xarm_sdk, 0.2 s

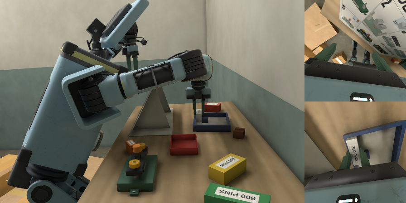R 562 -85 908, -1 1 -100, 84 -55 -1, 26. L 324 170 1123, 0 0 -100, 0 -100 0, 110. Base. Camera -34 -1090 1261, 33 91 -24, 93 -36 -8
right.set_servo_cartesian([561.7, -84.7, 908.0, -179.3, -0.2, 56.8])
right.set_gripper_position(199)
left.set_servo_cartesian([324.0, 169.7, 1122.8, 180.0, 0.0, 0.0])
left.set_gripper_position(850)
base.move(0.0, 0.0, 0.0)

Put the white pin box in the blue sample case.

right.set_servo_cartesian([561.7, -84.7, 904.0, -179.4, -0.2, 56.8])
right.set_gripper_position(116)
left.set_servo_cartesian([323.9, 169.7, 1122.8, 180.0, 0.0, 0.0])
